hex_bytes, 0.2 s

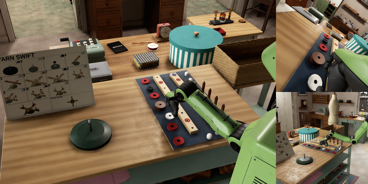R 161 901 1046, -1 100 0, -25 0 97, 30, tips 16 16 107, 16 79 107, 6 43 74, -10 40 66. Base. Camera 947, 0 60 80, 100 -1 0

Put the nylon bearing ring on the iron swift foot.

8008028538028007E1AEF800800800800800800800800800800800800800800800
